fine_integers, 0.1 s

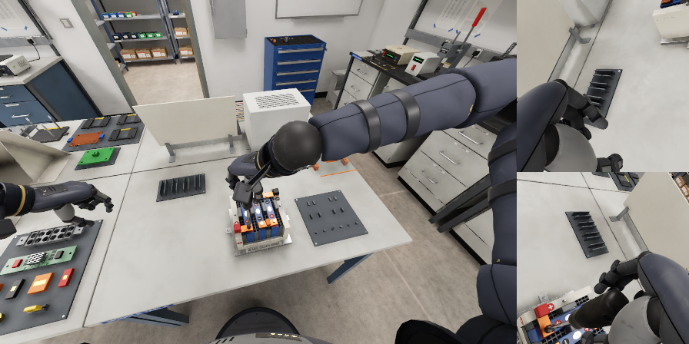R 397 10 304, 0 -1 -100, 69 73 -1, 44, tips 15 17 125, 24 76 125, 6 77 125, -10 40 66, -22 40 59. L 389 400 244, 0 0 -100, -82 57 0, 19, tips 15 -23 125, 16 -70 125, 6 -43 74, -10 -40 66, -21 -39 59. Base. Camera 129 -5 674, 67 -4 -74, -5 -100 0
39680,1046,30406,11559,29127,-166,4422,1510,1710,12466,2370,7588,12529,626,7677,12492,-991,4049,6554,-2168,3952,5909,38941,39958,24350,-14473,27853,-30,1872,1526,-2297,12459,1551,-7022,12541,643,-4316,7381,-981,-3988,6602,-2099,-3917,5939,0,0,0

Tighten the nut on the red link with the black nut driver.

39889,1166,30394,6612,30728,-61,4467,1515,1721,12467,2397,7564,12528,628,7683,12488,-992,4048,6566,-2139,3946,5851,38957,40059,24270,-14474,27860,-23,1860,1565,-2331,12461,1539,-6991,12539,636,-4368,7386,-987,-3982,6604,-2070,-3920,5943,10,11,1
